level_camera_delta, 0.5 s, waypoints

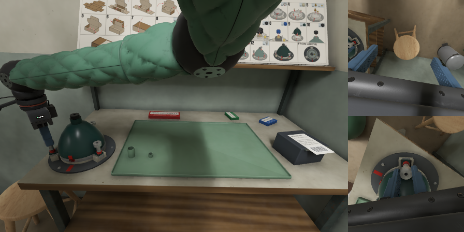R -407 320 439, 1 100 0, -72 0 70, 23. L -659 106 322, 0 100 0, -100 0 1, 110. Base. Camera 401, 1 44 90, 100 -3 0

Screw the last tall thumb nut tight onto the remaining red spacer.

R501503499500584500515 L500500500500500500500 B500500500
